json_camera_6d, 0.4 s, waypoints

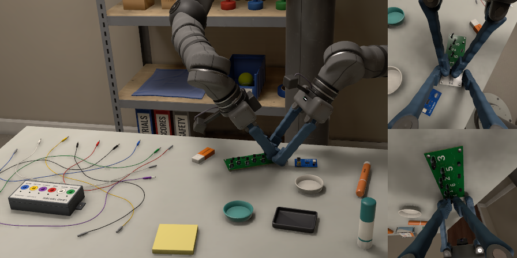R 177 50 1227, 58 67 45, -18 -44 88, 4. L 191 53 1238, -55 79 27, -20 -43 88, 48. Camera 644, -7 -89 -46
{"right": {"position": [0.177, 0.050, 1.227], "rotation": [-0.792, 0.596, 0.133, -0.181, -0.438, 0.881], "gripper": 0.004}, "left": {"position": [0.191, 0.053, 1.238], "rotation": [-0.809, -0.436, -0.395, -0.195, -0.435, 0.879], "gripper": 0.048}}

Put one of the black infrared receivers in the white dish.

{"right": {"position": [0.177, 0.045, 1.225], "rotation": [-0.796, 0.591, 0.133, -0.182, -0.443, 0.878], "gripper": 0.000}, "left": {"position": [0.192, 0.059, 1.241], "rotation": [-0.812, -0.431, -0.393, -0.194, -0.435, 0.879], "gripper": 0.038}}
